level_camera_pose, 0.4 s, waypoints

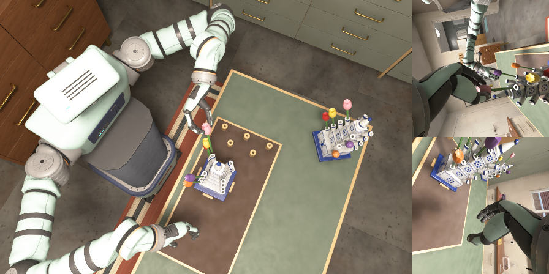R -65 897 -32, 20 91 -36, 88 0 48, 41, tips 12 12 105, 18 66 106, 3 66 105. L -3 767 261, 42 59 -69, 78 15 61, 17, tips 13 -24 104, 18 -53 105, 3 -54 105. Base. Camera 1102, 0 96 29, 100 0 0
R484724242520591464588500548041t500500500i500500500m500500500 L499692315542559431578515561017t500500500i500500500m500500500 B500500500

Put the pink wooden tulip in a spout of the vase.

R484724242520591464587500549041 L499692315542559431578515560002t501490498i500507498m500503499
